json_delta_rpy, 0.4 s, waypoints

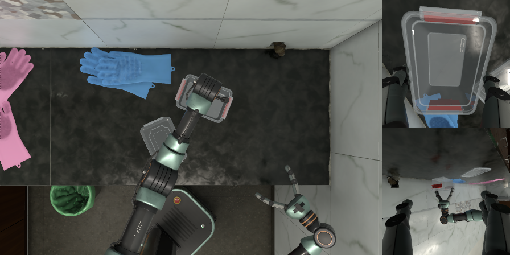R 607 32 173, 4 93 -36, -100 5 0, 126, tips 0 -76 146, 12 74 147, -12 73 147. L 653 436 125, 0 -3 -100, -91 -40 1, 126, tips 0 78 144, 12 -73 146, -12 -72 146. Camera 524 397 1198, 1 -1 -100, 71 -71 1

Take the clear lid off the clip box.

{"right": {"position": {"x": -0.2, "y": 0.1, "z": 0.1}, "thumb": {"thumb_x": 0.0, "thumb_y": 0.3, "thumb_z": -0.1}, "index": {"index_x": 0.0, "index_y": -0.1, "index_z": 0.1}, "middle": {"middle_x": 0.0, "middle_y": 0.1, "middle_z": -0.1}}, "left": {"position": {"x": 1.6, "y": 3.7, "z": -38.4}, "rotation": {"roll": 1.4, "pitch": 0.1, "yaw": 0.0}, "grip": 0.94, "thumb": {"thumb_x": 0.0, "thumb_y": -22.9, "thumb_z": 7.0}, "index": {"index_x": 0.0, "index_y": 15.2, "index_z": 4.1}, "middle": {"middle_x": 0.0, "middle_y": 19.0, "middle_z": 5.0}}}
